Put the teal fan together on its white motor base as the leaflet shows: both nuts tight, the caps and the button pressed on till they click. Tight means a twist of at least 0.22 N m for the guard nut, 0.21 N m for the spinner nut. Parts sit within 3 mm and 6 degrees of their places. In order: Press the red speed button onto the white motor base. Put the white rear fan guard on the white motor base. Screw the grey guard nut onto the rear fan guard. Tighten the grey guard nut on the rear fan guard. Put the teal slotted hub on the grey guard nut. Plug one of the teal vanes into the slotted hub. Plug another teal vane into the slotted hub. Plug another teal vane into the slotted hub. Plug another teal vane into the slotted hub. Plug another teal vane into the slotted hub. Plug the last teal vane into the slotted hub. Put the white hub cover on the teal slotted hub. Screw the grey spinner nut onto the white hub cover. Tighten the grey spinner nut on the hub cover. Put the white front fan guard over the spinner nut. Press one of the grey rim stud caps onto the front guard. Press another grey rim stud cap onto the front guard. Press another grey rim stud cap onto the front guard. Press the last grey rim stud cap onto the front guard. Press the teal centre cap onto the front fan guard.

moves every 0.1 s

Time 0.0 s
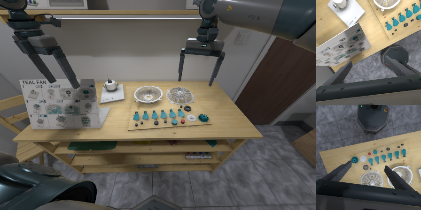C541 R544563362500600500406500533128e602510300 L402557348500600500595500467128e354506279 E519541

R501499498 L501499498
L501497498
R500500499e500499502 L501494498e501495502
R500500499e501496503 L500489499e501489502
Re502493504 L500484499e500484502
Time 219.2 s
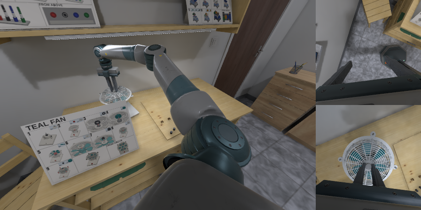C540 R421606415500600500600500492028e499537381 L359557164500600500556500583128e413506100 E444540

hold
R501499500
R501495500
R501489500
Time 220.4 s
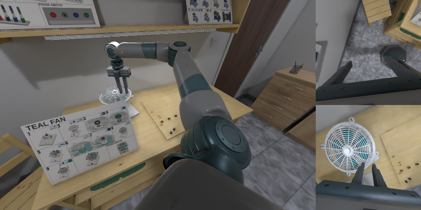C540 R446602400500600499600500490029e527535385 L359557164500600500556500583128e413506100 E444540

R569510458495502500500e571511499
R569510457495502500500
R569510457495502500500
R569512457495502500500
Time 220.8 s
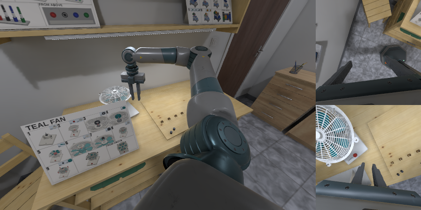C540 R468605386499600495599501488029e551539384 L359557164500600500556500583128e412506100 E444540

R568514458495502500500
R567518459495503500500
R565523459495503500500
R564528460495502500500
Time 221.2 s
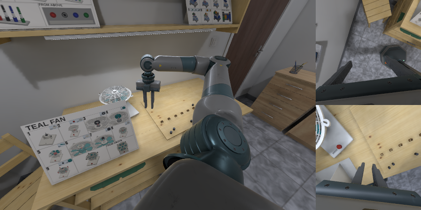C540 R490611373497600490599501485029e573548378 L359557164500600500556500583128e412506100 E444540

R563532461495502500500
R563534462495502500500
R560533463495502500500e558529459
R555532465496502500500e553527458
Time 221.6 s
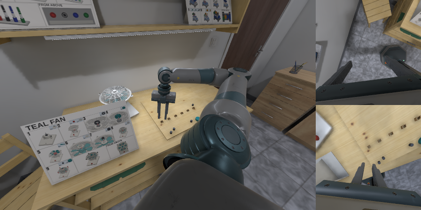C540 R510623361497599486598501483029e594558366 L358557164500600500556500583128e412506100 E444540

R546530469496502500500e544523461
R536529476496502500500e536519466
R525526483496502500500e523511476
R514523491497502500500e514506486
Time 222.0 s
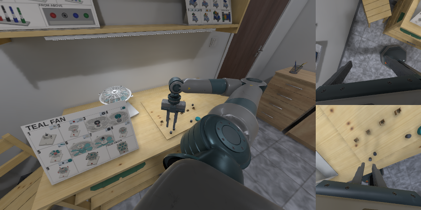C540 R521633353496598481598500480029e607565355 L358557164500600500556500583128e412506101 E444540

R506517496
R502511499499501500500
R501506499
hold
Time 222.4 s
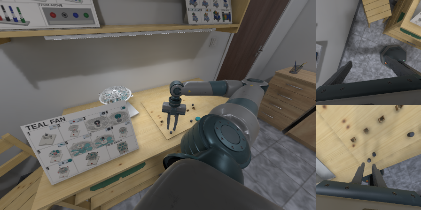C540 R522637353496598480598500479029e609565353 L358557164500600500556500583128e412506101 E444540

R501501499
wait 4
R500499500
hold
hold
R500505499
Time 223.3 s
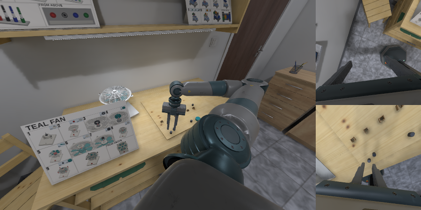C540 R522637353496598480598500479029e608565353 L358557164500600500556500583128e412506101 E444540

R501511499
R502518499
R502521500499500500500
R502520499
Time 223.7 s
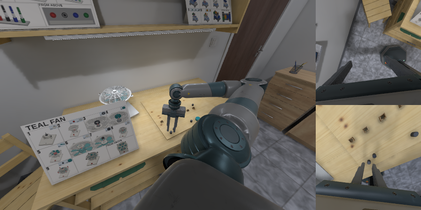C540 R522641353496598480598500479029e608565354 L358557164500600500556500583128e412506101 E444540

R501517500
R500511499
R500507500
hold
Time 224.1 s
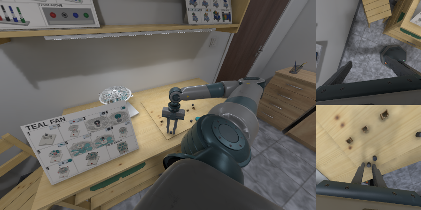C540 R522647353496598479598500479029e607564355 L358557164500600500556500583128e412506100 E444540

R501501500501500501471
R501500499
hold
R500500499500500500500
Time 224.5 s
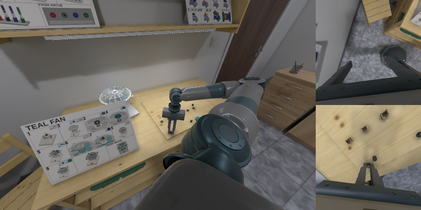C540 R522647353495598480598500479015e608564354 L358557164500600500556500583128e412506100 E444540

R500498500
R500493500e501503499
R500486500e501504498
R498475500e500503499
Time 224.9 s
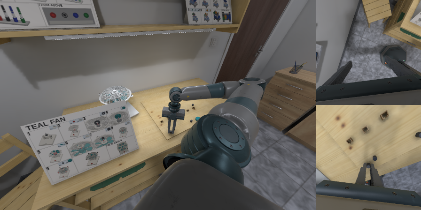C540 R522645353495598480598500479015e608565354 L358557164500600500556500583128e412506100 E444540

R494464501e497500503
R485455504500504500500e488498511
R474449506500508500500
R462446510500514500500
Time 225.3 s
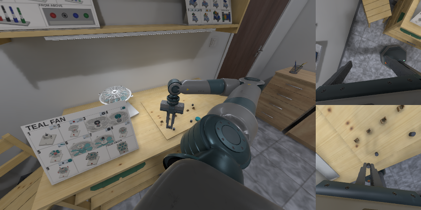C540 R519634354495598480597501477015e605565357 L358557164500600500556500583128e411506101 E444540

R453446513499518500500
R447447515499521500500
R443450517499522500500
R439457518500523500500
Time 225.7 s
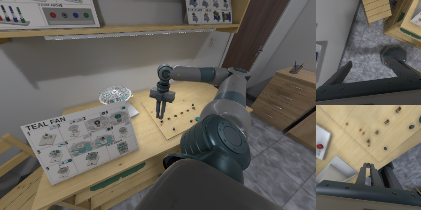C540 R501615359491598481589500455015e592557368 L358557164500600500556500583128e412506100 E444540

R435466521500523500500
R432477523500522500500e441469529
R429486526500522501500
R428491529501522501500
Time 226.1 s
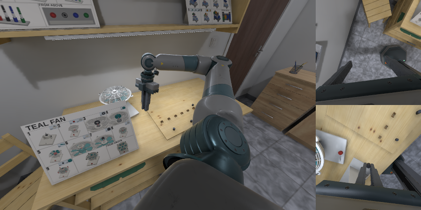C540 R482606365488598483577499436015e572547379 L358557164500600500556500583128e412506100 E444540

R428493530501523501500
R429494532501523501500
R430494533501523501500e437480511
R431494534502522501500e437482508
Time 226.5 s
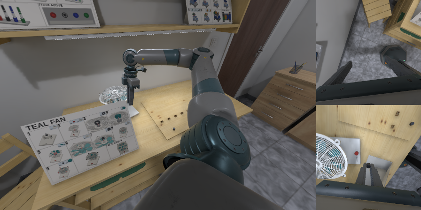C540 R455603377483598487555498416015e551540384 L359557164500600500556500583128e412506100 E444540

R431495536502522501500e437482504
R432496537502522501500
R432496539501523501500
R433497540501523501500
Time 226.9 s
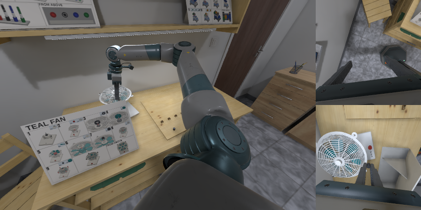C540 R434602387481598492535499406015e529534385 L359557164500600500556500583128e412506100 E444540

R434498542501523501500
R435499543502523501500
R437499544502522501500
R441500542502519501500
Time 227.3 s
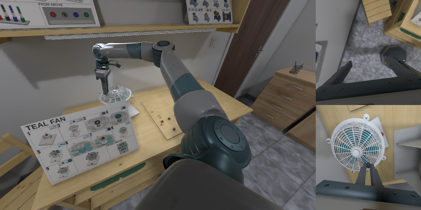C540 R409601403480598497506498400015e505534382 L359557164500600500556500583128e413506100 E444540

R447501539502515500500
R456504534502510500500
R465507528
R477511520
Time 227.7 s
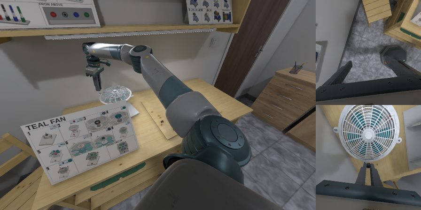C540 R394602413480598500493498400015e482538373 L359557164500600500556500583128e413506100 E444540

R487513513
R496512508
R500509504
R502506502
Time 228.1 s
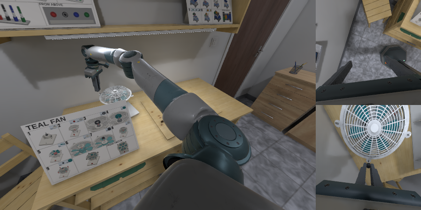C540 R389606418480598501491500400015e474541370 L359557164500600500556500583128e413506100 E444540

hold
R502501500
hold
hold
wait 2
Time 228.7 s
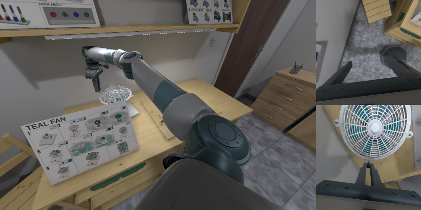C540 R389607418480598502492500400015e474542369 L359557164500600500556500583128e413506100 E444540

R504499499
hold
hold
hold
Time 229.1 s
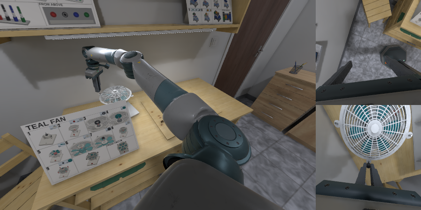C540 R389607418480598502492500400015e475542370 L359557164500600500556500583128e413506100 E444540

hold
R502501500
R503503500500500501500
R503505500
R503507500
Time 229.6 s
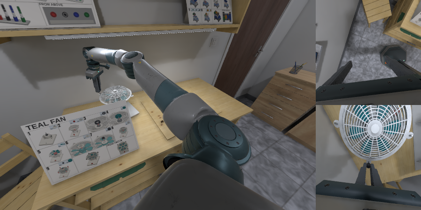C540 R389608418479598502492500400015e476542371 L359557164500600500556500583128e413506100 E444540

R502509500
R501510499
R501510499
R501509499
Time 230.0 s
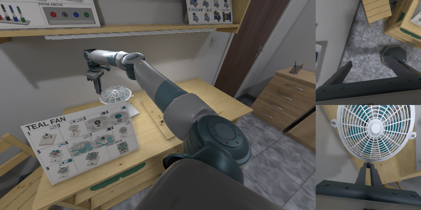C540 R389611418479598502492500400015e476544371 L359557164500600500556500583128e413506100 E444540

R501509500
R501507500
R501506500
R501507500
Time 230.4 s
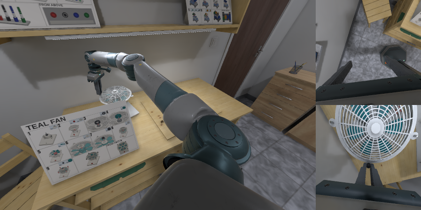C540 R389613418479598502492500400015e476545371 L359557164500600500556500583128e413506100 E444540

hold
hold
hold
R501503500
R502500500
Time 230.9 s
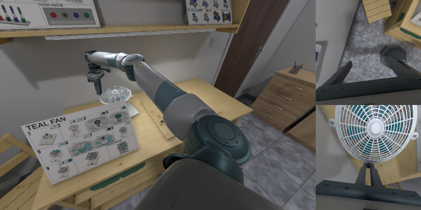C540 R389613418479598502492500400015e475545371 L359557164500600500556500583128e412506100 E444540

R502498500
R502497500
hold
hold
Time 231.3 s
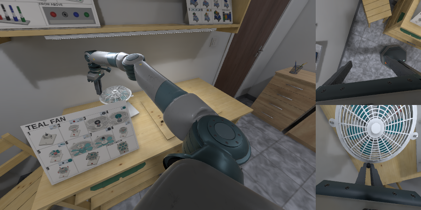C540 R390613418479598501492500400015e476545371 L359557164500600500556500583128e413506100 E444540

R502496500500500500510
R502496500500500500508
hold
hold
R502497499
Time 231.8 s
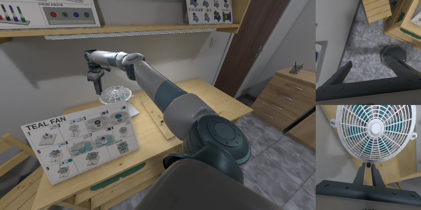C540 R390612418479598501492500400023e476544371 L359557164500600500556500583128e413506100 E444540

R502491499
R504481498
R509470496
R519467493
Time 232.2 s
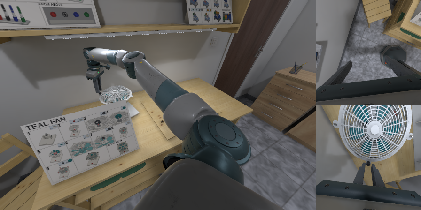C540 R390607418479598501492500400023e477541372 L359557164500600500556500583128e413506100 E444540

R533471487500499500500e545475519
R548480482500497500500
R561489475500492500500
R571496471499488500507
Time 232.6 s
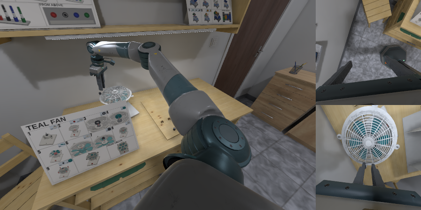C540 R403599412479598502495501400023e497534379 L359557164500600500556500583128e413506100 E444540

R577501468499486500500
R579504467499484500500
R579506466499479500500
R578507465499474499500e576511504
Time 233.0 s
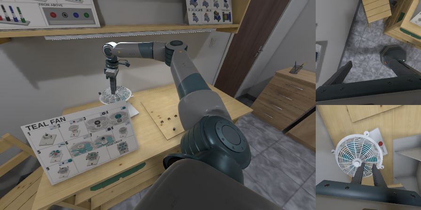C540 R425600403478598499510501400030e526534385 L359557164500600500556500583128e413506100 E444540

R578509465498468499500e570514500
R578510465498463499500e568516496
R579511465498460499500
R580511466499459499500
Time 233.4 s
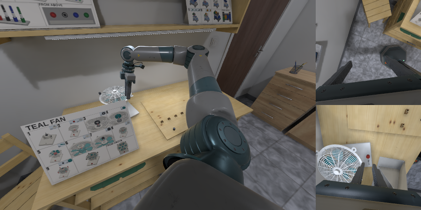C540 R450603392480598492544501410030e551539384 L359557164500600500556500583128e412506100 E444540

R579512466499459499500
R579514466499459499500
R578518467499459499500
R577523468499459499500
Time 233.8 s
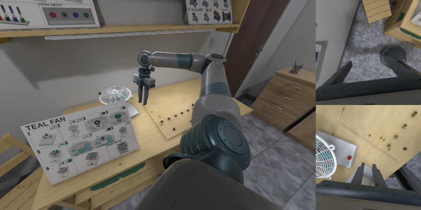C540 R479608380487598483583501445030e572548379 L359557164500600500556500583128e412506100 E444540

R576528468499459499500
R575531469499459499500
R574533470500459499500
R572533471500460499500e548523466
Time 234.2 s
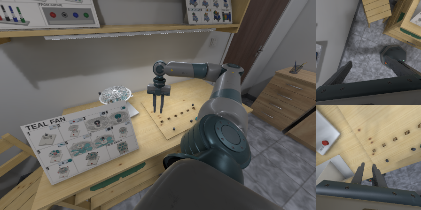C540 R501617371496598480599501483030e590556370 L358557164500600500556500583128e412506100 E444540

R567531473500460499500e544523466
R558529476499460500500e536520469
R546528482499460500500e524513477
R534527487499461499500e516506486
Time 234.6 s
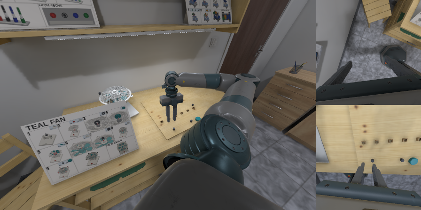C540 R522627362505598480596501529030e603563359 L358557164500600500556500583128e412506100 E444540

R520524493500466499500
R510519497500474499500
R504513499500485500500
R502507500
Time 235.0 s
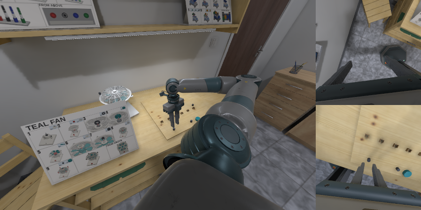C540 R529636360513598484577500563030e604563358 L358557164500600500556500583128e412506100 E444540

R501503499
R501501499
hold
hold
hold
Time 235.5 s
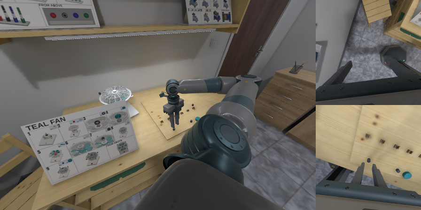C540 R529637360513598484577501564030e604563358 L358557164500600500556500583128e412506100 E444540

hold
R499500499
hold
hold
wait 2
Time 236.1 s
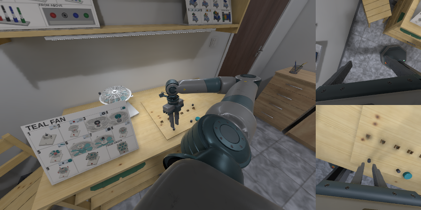C540 R529637360513598484577501564030e603563359 L358557164500600500556500583128e412506100 E444540

R501505500501494500500
R502511500501490499500
R502517500501488499500
R501520500500491500500
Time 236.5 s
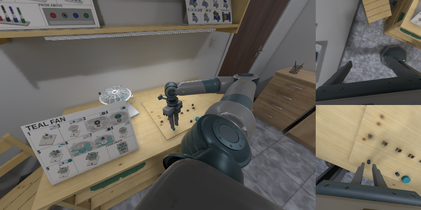C540 R529640360515598486571500571030e602562360 L358557164500600500556500583128e412506100 E444540

R501519500500494500500
R501516500
R501511499
R500507499
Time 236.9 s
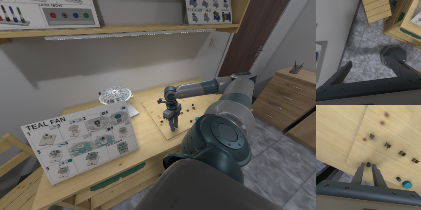C540 R529646360516598486567500574030e601561361 L358557164500600500556500583128e412506100 E444540

hold
R500501500500500500470
hold
hold
R501500499
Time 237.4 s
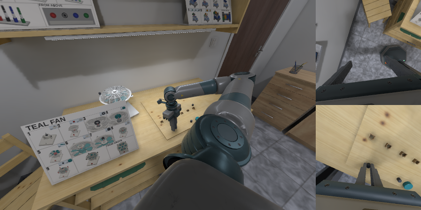C540 R529647360516598486567500574015e600561362 L358557164500600500556500583128e412506100 E444540

R501499499
R501493500
R500486501
R496475503e502503499
R491467507500499500500
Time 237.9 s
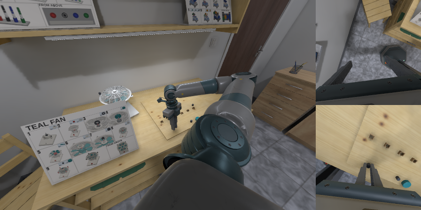C540 R529643361516598486567500574015e601561361 L358557164500600500556500583128e412506100 E444540

R480462516500492500500
R469461526500483500500
R457464536500471499500
R449468544500461499500
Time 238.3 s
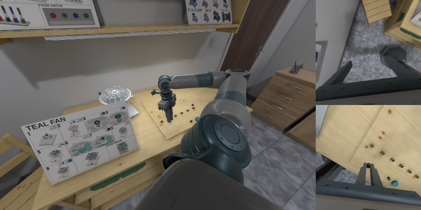C540 R520631368518598489554500584015e592558368 L358557164500600500556500583128e412506101 E444540

R444471548500455500500
R442472549500453500500
R442472549500453501500e439474525
R441472550501453500500
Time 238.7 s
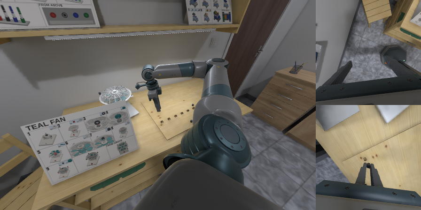C540 R501622384521598498504501600015e571550379 L358557164500600500556500583128e412506100 E444540

R441472551501453501500
R440472551501453500500
R440472550501452500500e446480510
R439472550501452501500e448480507
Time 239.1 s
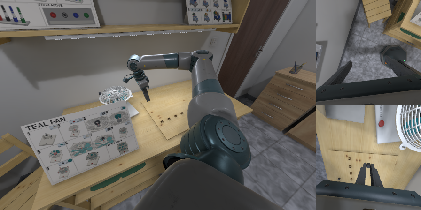C540 R481613401519598509452501588015e552542384 L359557164500600500556500583128e412506100 E444540

R439472550501452501500e450480504
R439474550501453501500
R438478551501453501500
R437484552501454501500
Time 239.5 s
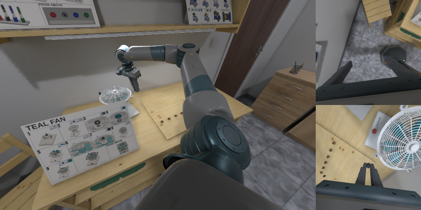C540 R460604418511598517413501550015e535536386 L359557164500600500556500583128e412506100 E444540

R436490552501459500500
R437494551502467501500
R442497547502479501500
R449499543
